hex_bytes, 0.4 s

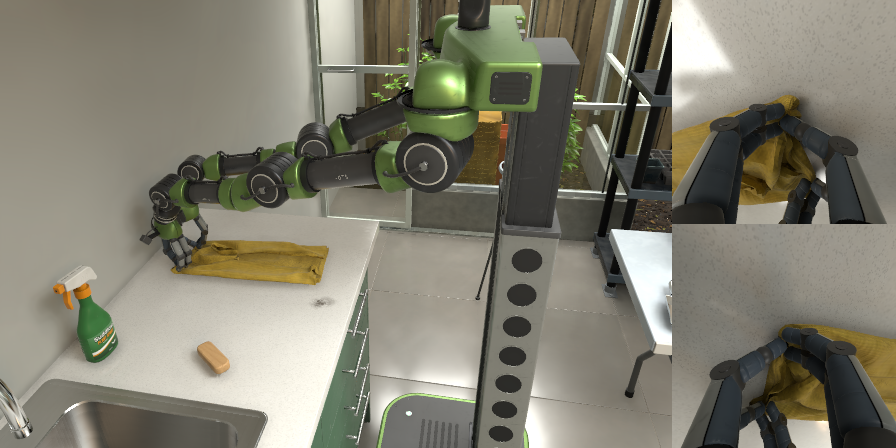R -451 835 1367, 16 99 3, 96 -17 20, 0, tips 0 -6 142, 12 6 144, -12 6 144. L -472 836 1259, 15 98 -13, -76 20 62, 0, tips 0 5 141, 12 -7 144, -12 -7 144. Base. Camera 994, -2 50 87, 100 5 0

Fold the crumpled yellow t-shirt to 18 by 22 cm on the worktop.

7E88567A08EE7F97E1FFF8008008008008008008008008007DE7AE7A37057FC803FFF8007EC7F5800800800800800800800800800
